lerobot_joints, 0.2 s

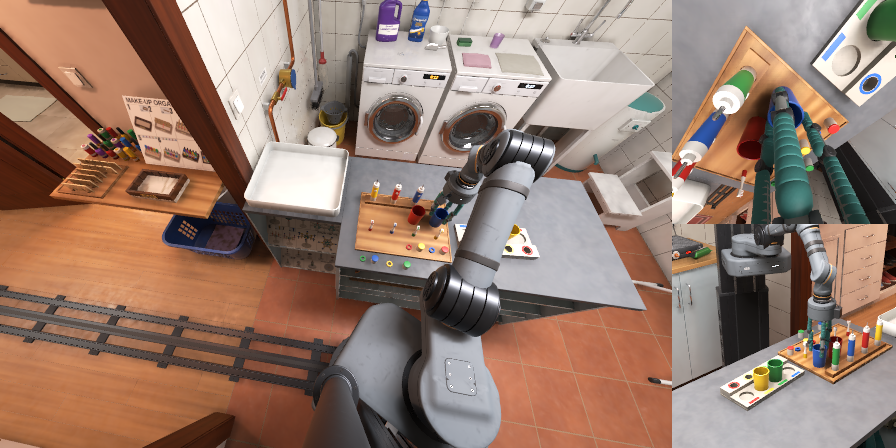R joints -26 16 57 83 -12 47 -23, 633 138 75, 0 0 -100, 34 -94 0, 53. Torso joints 822. Base. Camera -5 207 839, 41 29 -87, 57 -82 0
{"j1.pos": -25.6, "j2.pos": 16.4, "j3.pos": 57.1, "j4.pos": 82.6, "j5.pos": -12.1, "j6.pos": 47.2, "j7.pos": -23.0, "grip.pos": 41, "t1.pos": 821.8, "forward.pos": 0.0, "left.pos": 0.0, "turn_left.pos": 0.0}

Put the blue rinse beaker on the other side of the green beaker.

{"j1.pos": -24.9, "j2.pos": 16.3, "j3.pos": 54.8, "j4.pos": 83.3, "j5.pos": -12.6, "j6.pos": 49.0, "j7.pos": -24.1, "grip.pos": 39, "t1.pos": 821.8, "forward.pos": 0.0, "left.pos": -0.1, "turn_left.pos": 0.0}
